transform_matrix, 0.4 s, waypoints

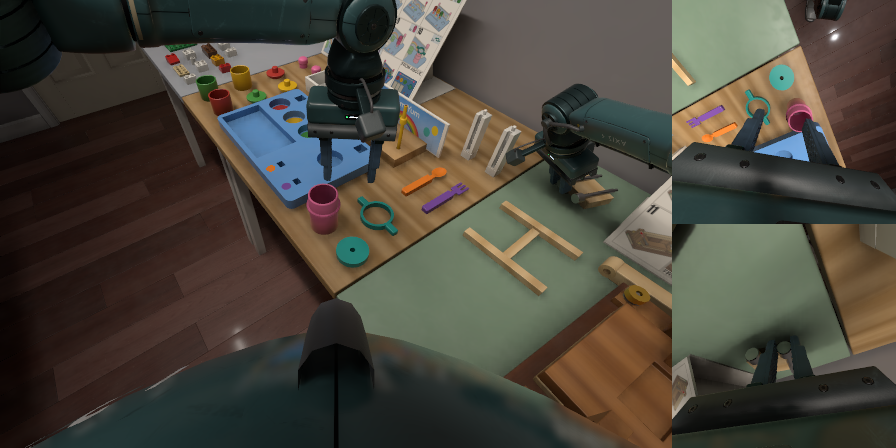R 607 -469 22, 11 -45 -89, 97 24 0, 19. L 476 -20 171, -1 1 -100, 7 100 1, 54. Base. Head 0 51. Camera 105 0 503, 63 0 -78, 0 -100 0
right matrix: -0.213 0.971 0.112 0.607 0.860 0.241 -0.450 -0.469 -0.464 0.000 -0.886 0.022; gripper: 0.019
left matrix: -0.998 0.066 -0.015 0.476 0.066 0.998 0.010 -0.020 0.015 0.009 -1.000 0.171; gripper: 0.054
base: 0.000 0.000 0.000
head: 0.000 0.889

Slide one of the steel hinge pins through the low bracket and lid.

right matrix: -0.213 0.971 0.112 0.605 0.860 0.241 -0.450 -0.469 -0.464 0.001 -0.886 0.054; gripper: 0.000
